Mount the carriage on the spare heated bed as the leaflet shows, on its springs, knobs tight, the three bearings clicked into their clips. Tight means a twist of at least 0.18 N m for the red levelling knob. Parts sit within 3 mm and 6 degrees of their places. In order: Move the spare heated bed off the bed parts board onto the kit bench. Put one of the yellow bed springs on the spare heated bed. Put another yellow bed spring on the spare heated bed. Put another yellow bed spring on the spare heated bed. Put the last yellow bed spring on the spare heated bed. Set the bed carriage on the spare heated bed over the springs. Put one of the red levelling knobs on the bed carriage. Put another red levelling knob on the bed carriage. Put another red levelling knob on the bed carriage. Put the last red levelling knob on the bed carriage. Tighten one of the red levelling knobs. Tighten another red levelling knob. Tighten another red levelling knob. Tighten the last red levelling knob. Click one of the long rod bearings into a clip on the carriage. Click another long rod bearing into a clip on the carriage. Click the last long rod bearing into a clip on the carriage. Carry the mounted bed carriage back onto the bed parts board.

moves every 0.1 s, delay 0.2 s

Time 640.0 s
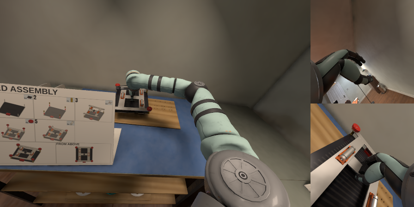C537 R481599390500600500491500600013t514528603i520555605m505550605e554547339 L354509250431557545548582469043t513489604i520433606m505433605e400524150 E458528

R530495502500505500500 B501499522
R530495501500504499500 B502499523
R531495500500505499500 B502499523
R530493500500505500500 B501499523
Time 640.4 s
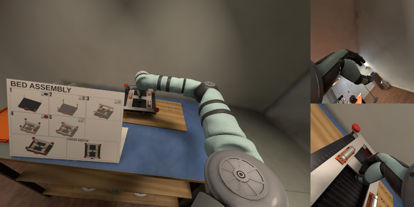C537 R494599392499600500497500600013t513527603i520555605m505550605e564546338 L353509250431557545548582469043t513489604i520433606m505433605e400524150 E458528

R530493499501505500500 B501499523
R530494498501504500500 B502499523
R529495498500504500500 B502499521
R526495499500504500500 B501499520
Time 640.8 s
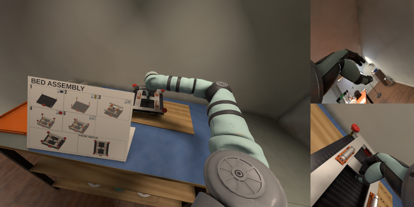C537 R507598392500600500505500600013t513528603i520555605m505550605e573543335 L353509250431557545548582469043t513489604i520433606m505433605e400524150 E458528

R525496498500504499500 B501500519
R523495497500504499500 B501500518
R520494497500504500500 B501499516
R518495497500503500500 B501499514
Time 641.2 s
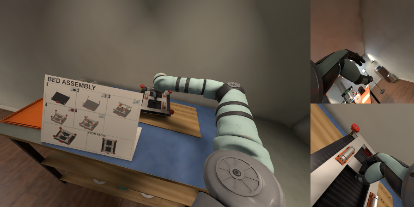C537 R519598392500600500510500599013t513528603i520555605m505550605e581541331 L353509250431557545548582469043t513489604i520433606m505433605e400524150 E458528

R516496497500502500500 B501500512
R513495497501502500500 B500500510
R509494497 B500500507
R506495497 B500500505
